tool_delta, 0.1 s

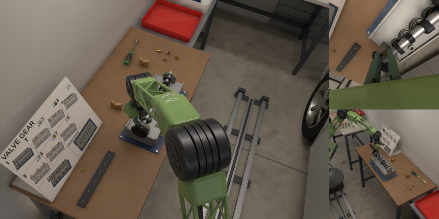R -5 1056 689, 0 100 0, 80 0 60, 17. Base. Camera 1205, 9 81 58, 99 -11 0

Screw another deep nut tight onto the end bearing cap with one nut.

R500500499500500459500 B500500500
